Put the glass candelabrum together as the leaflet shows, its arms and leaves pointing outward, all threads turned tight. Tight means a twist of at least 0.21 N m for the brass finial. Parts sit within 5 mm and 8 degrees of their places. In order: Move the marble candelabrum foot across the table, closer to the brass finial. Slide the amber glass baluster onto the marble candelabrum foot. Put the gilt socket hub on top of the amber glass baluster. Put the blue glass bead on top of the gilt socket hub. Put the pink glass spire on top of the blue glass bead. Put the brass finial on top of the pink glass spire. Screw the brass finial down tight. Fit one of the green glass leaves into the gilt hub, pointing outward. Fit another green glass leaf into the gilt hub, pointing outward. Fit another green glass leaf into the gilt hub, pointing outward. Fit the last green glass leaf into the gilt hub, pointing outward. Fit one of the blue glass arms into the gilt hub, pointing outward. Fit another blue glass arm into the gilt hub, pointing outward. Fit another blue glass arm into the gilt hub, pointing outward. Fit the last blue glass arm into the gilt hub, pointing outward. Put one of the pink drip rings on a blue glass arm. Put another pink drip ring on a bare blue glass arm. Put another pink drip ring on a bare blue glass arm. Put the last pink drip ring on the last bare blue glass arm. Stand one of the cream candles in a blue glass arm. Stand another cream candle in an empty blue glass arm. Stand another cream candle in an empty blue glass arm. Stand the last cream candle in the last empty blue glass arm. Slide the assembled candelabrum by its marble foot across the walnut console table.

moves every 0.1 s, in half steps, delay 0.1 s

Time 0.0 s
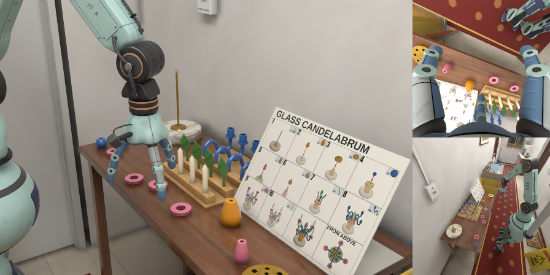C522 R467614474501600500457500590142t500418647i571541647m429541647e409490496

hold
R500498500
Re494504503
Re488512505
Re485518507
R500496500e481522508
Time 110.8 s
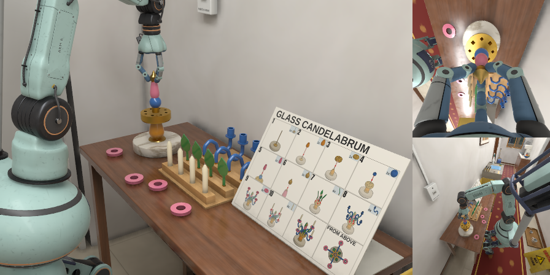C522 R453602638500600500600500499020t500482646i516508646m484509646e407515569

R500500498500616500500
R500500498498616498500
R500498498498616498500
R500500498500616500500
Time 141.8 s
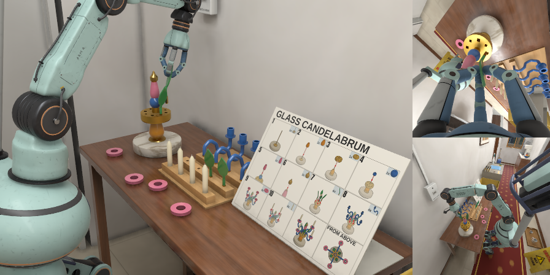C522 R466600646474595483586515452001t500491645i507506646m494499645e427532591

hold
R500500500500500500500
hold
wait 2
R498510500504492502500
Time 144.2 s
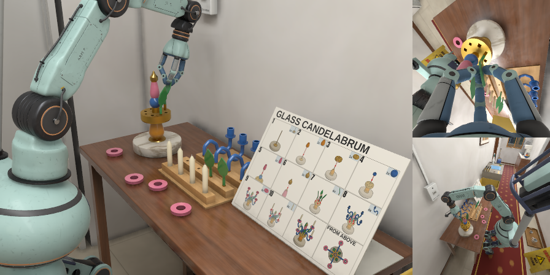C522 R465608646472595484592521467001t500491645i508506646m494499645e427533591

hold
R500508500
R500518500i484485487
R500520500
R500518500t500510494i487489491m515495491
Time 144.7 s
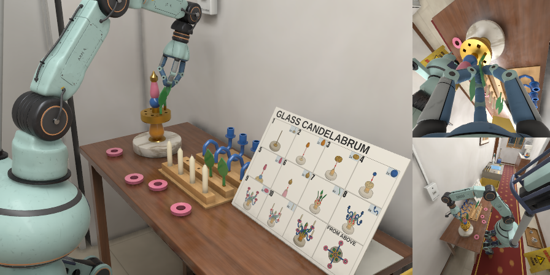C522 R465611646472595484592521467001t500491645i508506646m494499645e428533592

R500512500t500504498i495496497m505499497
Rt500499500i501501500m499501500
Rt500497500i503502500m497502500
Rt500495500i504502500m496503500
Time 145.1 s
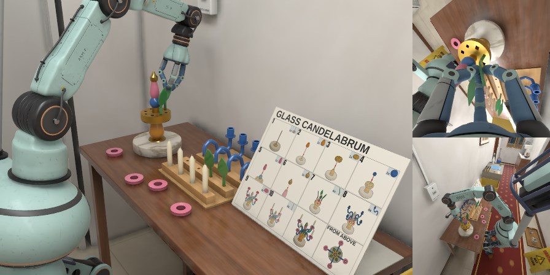C522 R465613646472595484592521467003t500490646i509507647m493500645e428533592

Rt500492501i509504500m490508501
Rt500492501m490510501
Ri506502500m493507501
Ri502500500m497504501
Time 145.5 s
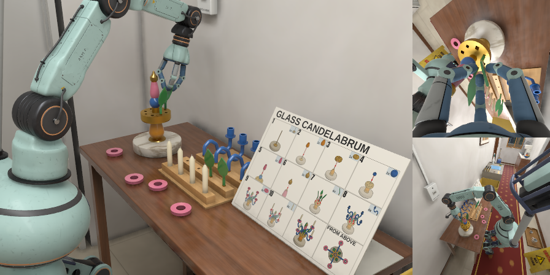C522 R465613646472595484592521467022t500481647i517511646m484508646e428533592

hold
hold
hold
R504474502
R509446505
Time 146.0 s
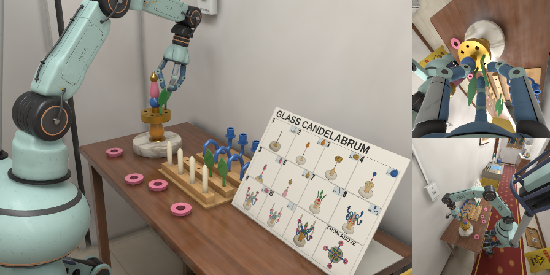C522 R466611647472595484592521467026t500479647i518510646m482510647e428533592

R511428505500502500500
R514430497500506498500
R521452468497528492500
R526480437495550486500t500498500i501501500m499501500
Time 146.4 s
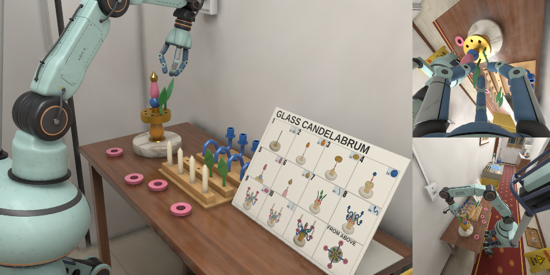C522 R469597645474595486589518459026t500479647i518510646m482510647e427531589

R528506417497562484500
R528524411497568484500
R528532411497570484500
R528534411499568486500
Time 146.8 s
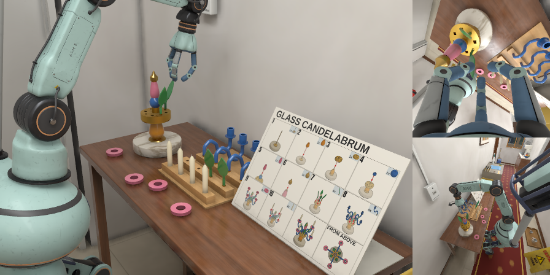C522 R476601626480598496559509420028t500478647i519511646m481511647e422522576

R528532409501570488500
R528532409501570490500
R528532411501570492500
R530534411503572494500
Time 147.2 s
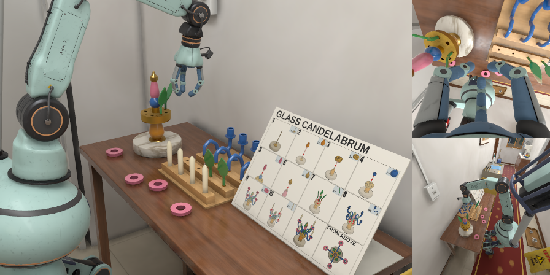C522 R482609607487599506511508401029t500477647i519511646m481511647e417518567

R530532411503570494500
R528532409506570495500
R528532411508570499500
R528534411508570501500
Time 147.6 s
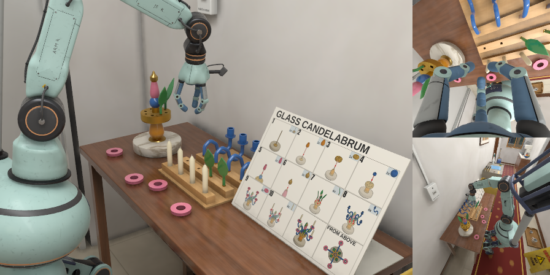C522 R489616587495598517459513410029t500477647i519511646m481511647e416516562

R528534413508568503500
R528532413511568505500
R528532413513568505500
R526532415513566507500
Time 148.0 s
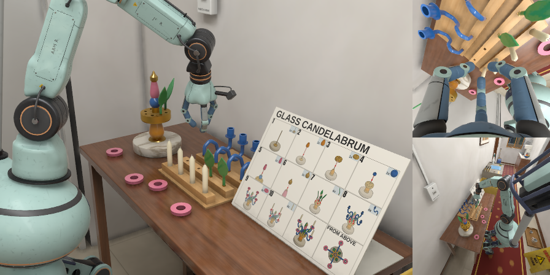C522 R496623568502596527419517444029t500477647i519511646m481511647e420517558

R522526432511552507500
R516520452509536505500
R508510473504522502500
R503504488500510500500
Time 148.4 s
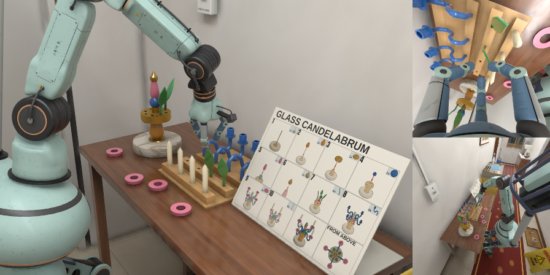C522 R500627557507594532405516472029t500477647i519511646m481511647e425519554

hold
hold
hold
R500518504
R501538506498498498500
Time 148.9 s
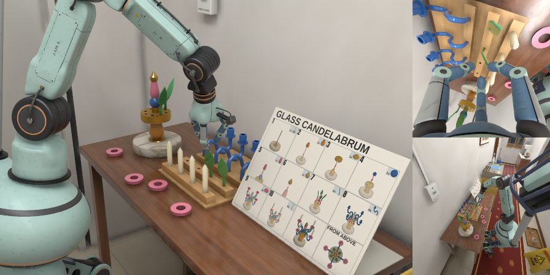C522 R500628557508595531405517473029t500477647i519511646m481511647e426519554

R501548506
R501548508t500505500i496497500m504497500
R501540506498500500500
R500526504t500505500i496497500m505497500
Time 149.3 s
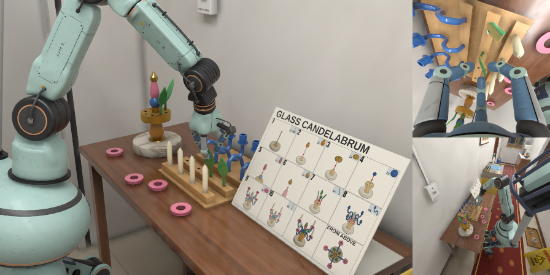C522 R500637558508595531405517473027t500478647i519511647m481511647e430521554

R500512502t500505500i496498500m505498500
Rt500505500i496498500m505498500
R500502500t500505500i496498500m505497500
Rt500500499i495497500m505497500
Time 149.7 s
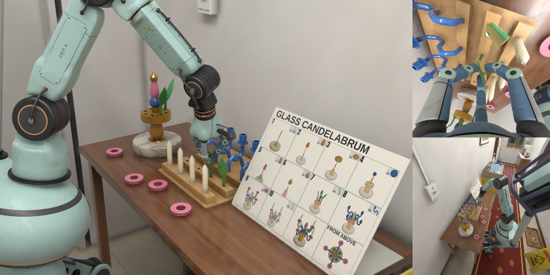C522 R500640559508595530405517472014t500485647i513508647m487507647e432522554

Ri495497500m506497499
Ri495497500m507497499
Ri499500500m507497499
R502502500i498499499m506498498
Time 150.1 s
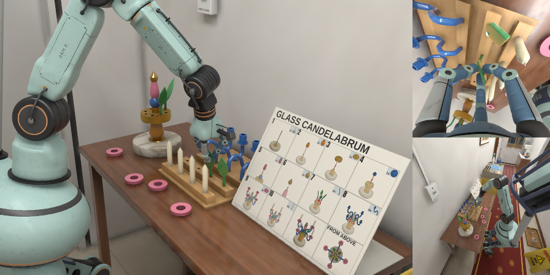C522 R500640559508595530405517472010t500484646i510505648m489505648e432522554

Rt500508497i488493493m514494492
Rt500516492i478488484m523489483
Rt500521488i471484477m529486476
Rt500516491i475485481m524490482
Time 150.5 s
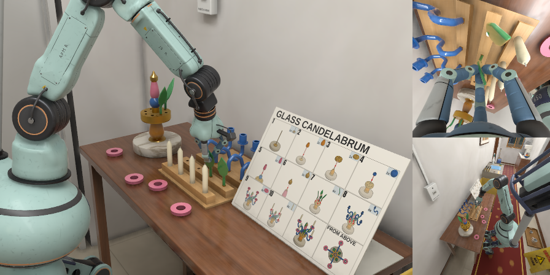C522 R501641559508595530405517472002t500489644i508505646m494498644e433523554

Rt500516490i474484479m524491482
Rt500517490i473484478m525491481
R500496498
R500480498
R500460498
R500442498i474483478
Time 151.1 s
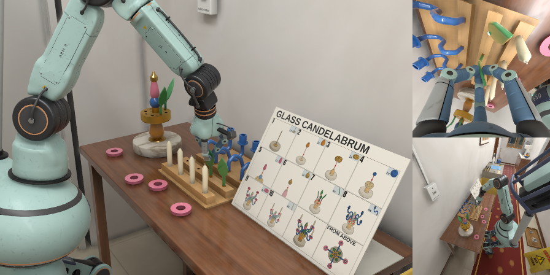C522 R501638559508595530405516472002t500489644i507506646m494498644e432522554

R501436506500496498500t500514491i477484481m522493484
R499434530493474493500t500512493i480485485m520494487
R499434558489450485500t500510494i483487487m518496489
R499434576484436481500
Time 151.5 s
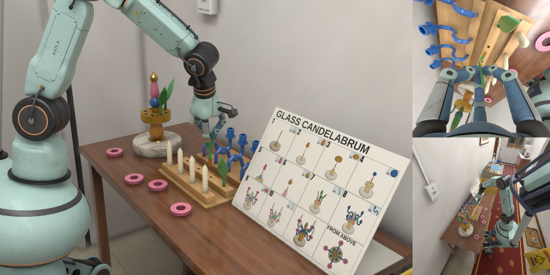C522 R500624563508596528411520460002t500489644i506506646m493498644e424518556

R499438580484432481500t500512493i481486485m520495487
R500438582484430483500t500514492i479484483m522494485
R500438582484430483500t500516491i477483481m525493482
R499440580483430486500t500517490i476482479m526492481
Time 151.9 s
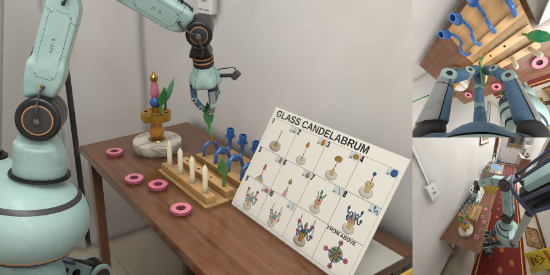C522 R500610580510598520446522419002t500489644i506506646m494498644e415516560

R499440580483430486500
R502440582483428488500
R500440582483428490500m525492481
R495442581483430492500
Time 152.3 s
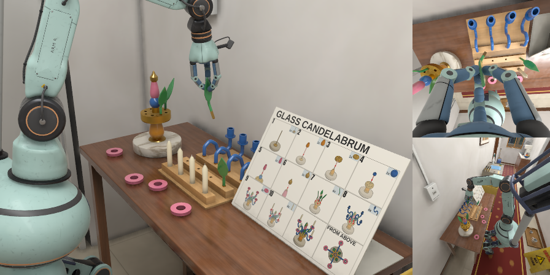C522 R499595600512599511505510401001t500489644i506506646m494497644e413516563

R489446579483430494500
R481452576482428496500
R470462571482430496500
R458468570482428498500
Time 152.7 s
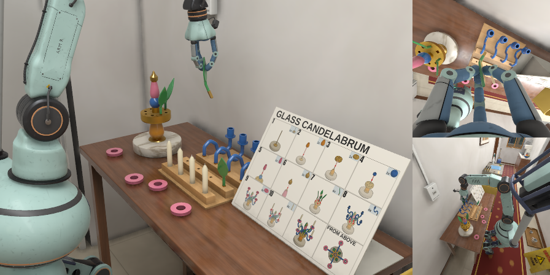C522 R495585617513599503555495417001t500489644i506506646m493497644e414517568

R448474565482428498500
R439482560482430500500
R429488557480430502500
R421494556480430504500
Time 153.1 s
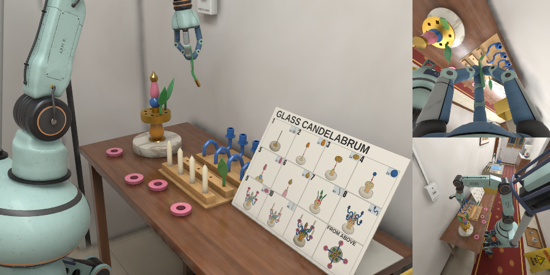C522 R482581630515599495590485459001t500489644i506506646m493497644e412517571

R417498554480430506500
R412500552478428506500
R412502552479430508500
R414502552479430510500
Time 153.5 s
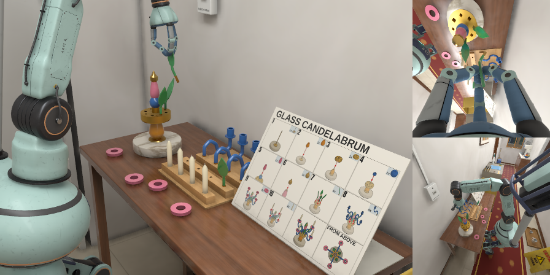C522 R462581641516598487598486514001t500489644i506506646m493497644e409517574

R420506550479430512500
R432522543477430514500
R447540533477432514500
R470564519479434514500
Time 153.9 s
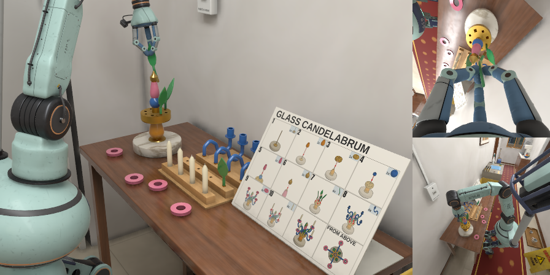C522 R447585650517596479578500562001t500489644i506506646m493497644e407520582

R487578509479436516500
R496568502483450514500
R500548500491468509500
R500526498496484504500
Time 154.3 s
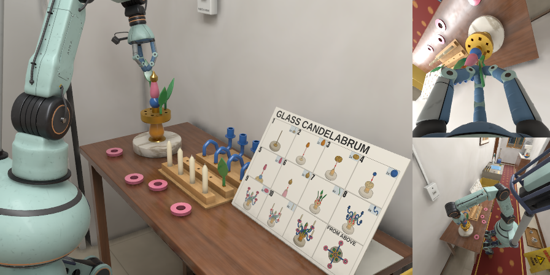C522 R446598651518595473551514585001t500489644i506506646m493497644e408522586

R500510498498494502500t500511494i482485486m519495488
Rt500510494i484486487m518496489
hold
R500500500500500500500t500511494
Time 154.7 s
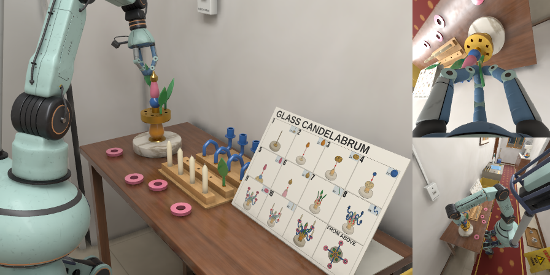C522 R446601651518595473546516587002t500489644i507505646m493497644e408522587

Ri483486487
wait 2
R500510500498494504500
R500520502495486511500
R500524502495486511500m519496488
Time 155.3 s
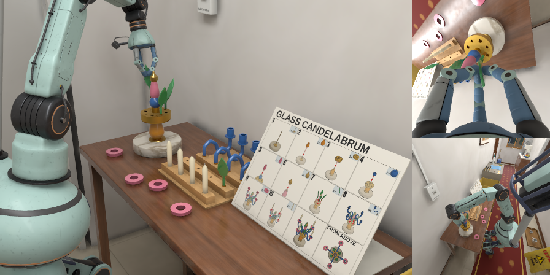C522 R446603651515595472541519589002t500489644i507505646m493497644e409523588

R498520500497488508500i484486487
R498512498499492506500
R500506500
hold
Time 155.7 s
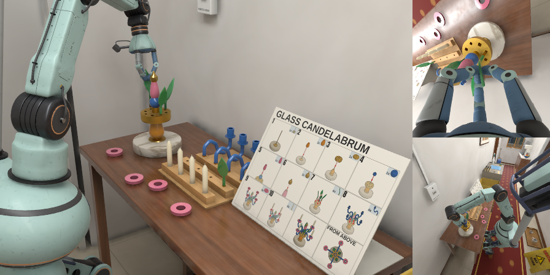C522 R445606651513595472535522591002t500489644i507505646m493497644e410524589

hold
Ri484485487
hold
hold
R498500498502494500500m519497488
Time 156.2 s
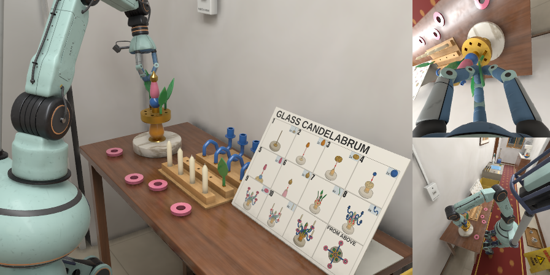C522 R445606651513595472535522591002t500489644i507505646m493497644e410524589

R496500496502490500500
R496502496502492500500
R498506500
R500508502
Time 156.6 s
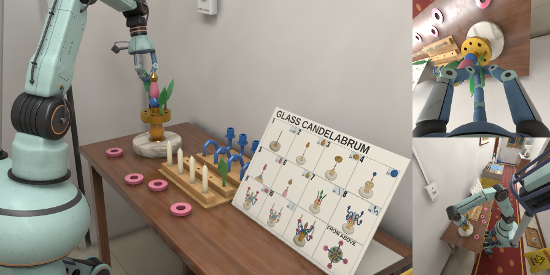C522 R445607651515595474530521593002t500489644i507505646m493497644e409523588

R500508500
R500508500
R500506500
R500504500
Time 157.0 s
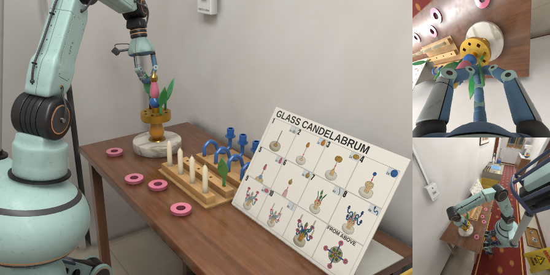C522 R445608651515595474530521593002t500489644i507505646m493497644e409523588

hold
Rm520497488
hold
Ri485485488
hold
R500500500
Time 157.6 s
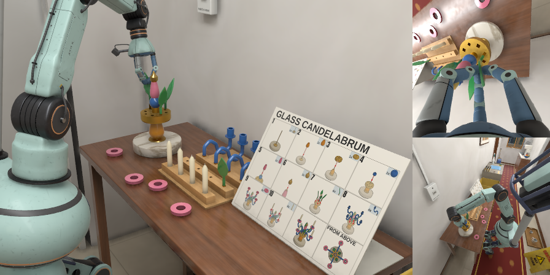C522 R445609651515595474530521593002t500489644i507505646m494497644e409523588

R500508500
R500516500
R500520500
R500518500t500509496i487489491m514496491
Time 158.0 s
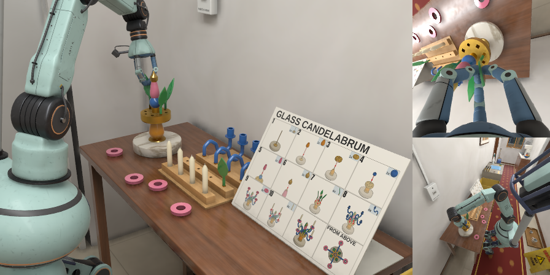C522 R445610651515595474530521593002t500489644i507505646m494497644e410524589

R500512500t500503499i496496498m505499498
Rt500499500i501500500m499501500
Rt500497500i503502500m497502500
Rt500495500i504502500m496503500
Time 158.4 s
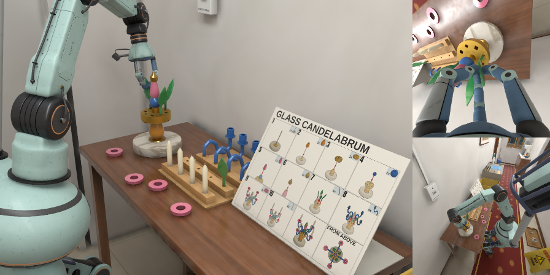C522 R445613651515595474530521593005t500487645i508506647m492497645e410524589

Rt500494500i511505499m489511501
Rt500495501m489512502
Ri507503500m493509502
Rt500498501i502501501
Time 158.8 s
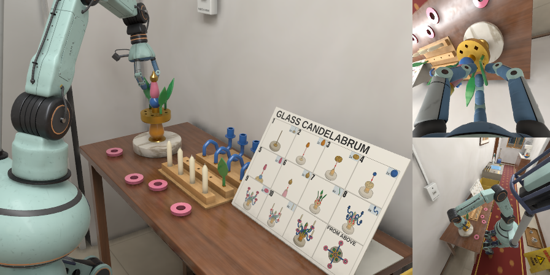C522 R445613651515595474530521593023t500481646i517510646m483507646e410524589

hold
Rm500501500
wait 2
R498474502
R497448506
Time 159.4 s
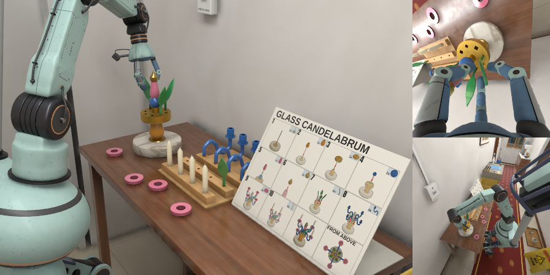C522 R445613651515595474530521593026t500479646i518511647m482510646e410524589

R495432509
R499426506t500498500i501501499m499501500
R511426485502500500500
R524434458506500501500i501501500
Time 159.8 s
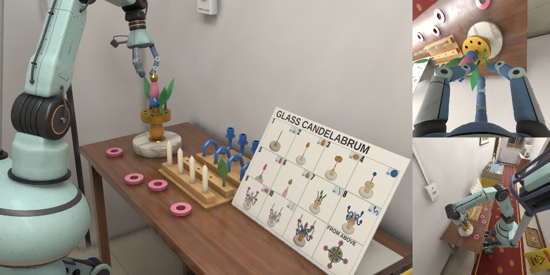C522 R444597652515596474530521593027t500478646i518511646m481511646e408522585

R536444432510498501500
R547456417512498501500
R550470411512498501500
R552478409512498503500
